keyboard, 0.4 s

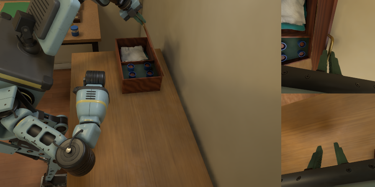R -132 819 609, 0 100 0, -17 0 98, 32. L 54 612 1060, 68 72 11, 71 -69 12, 7. Base. Camera 959, 5 74 67, 100 -7 0

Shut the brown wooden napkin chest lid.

L> a40 f22 s7 j3 x3
